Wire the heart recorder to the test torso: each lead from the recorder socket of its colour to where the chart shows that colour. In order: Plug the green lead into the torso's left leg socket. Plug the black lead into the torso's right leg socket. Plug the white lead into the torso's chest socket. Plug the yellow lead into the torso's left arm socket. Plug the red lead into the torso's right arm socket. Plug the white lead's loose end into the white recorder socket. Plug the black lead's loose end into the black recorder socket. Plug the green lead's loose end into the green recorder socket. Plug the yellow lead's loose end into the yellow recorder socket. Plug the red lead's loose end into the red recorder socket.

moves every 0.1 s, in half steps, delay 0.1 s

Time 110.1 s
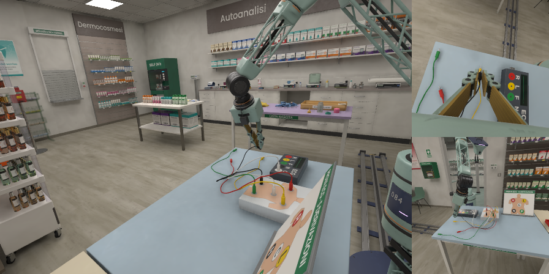C518 R563589489533591526582486445011e611427446

R527482465464496520500
R529480465464496520500
R528482463464496522500
R528482461464496522500
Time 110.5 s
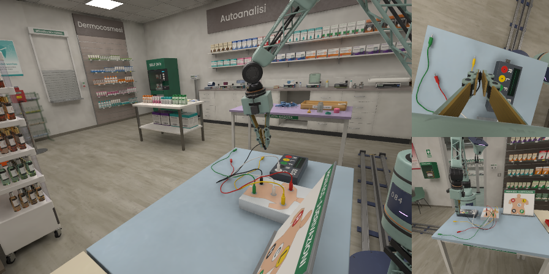C518 R568585482519598506587486452011e626416450

R528484459464496522500
R528486459466496521500
R530490455466494523500
R529490451466494523500
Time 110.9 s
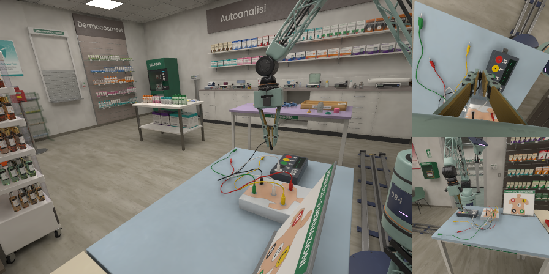C518 R574582473503599485590491458011e639409454

R527496447466496523500
R525500445466496523500
R517514446472498519500
R507524451479498514500
